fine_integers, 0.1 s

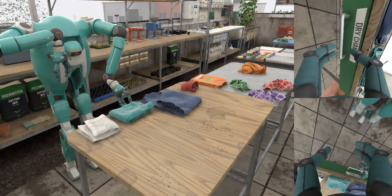R 305 -160 956, 1 0 -100, -50 87 -1, 60, tips 0 -39 145, 12 38 146, -12 38 146. L 536 130 754, 79 4 -61, 60 4 80, 34, tips 0 26 145, 12 -25 147, -12 -25 147. Base. Camera 1474 -659 1317, -64 66 -39, 72 70 -1
30471,-16037,95578,-8103,30292,-71,5991,0,-3898,14508,1152,3808,14615,-1151,3797,14643,53556,13005,75357,16252,17260,8513,3423,0,2642,14524,1152,-2513,14660,-1151,-2468,14668,0,0,0

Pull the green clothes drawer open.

30476,-16051,95566,-8101,30294,-67,6001,0,-3869,14506,1152,3921,14615,-1151,3868,14673,53755,13006,75055,16259,17277,8508,3348,0,2542,14524,1152,-2586,14670,-1151,-2452,14672,17,-10,0
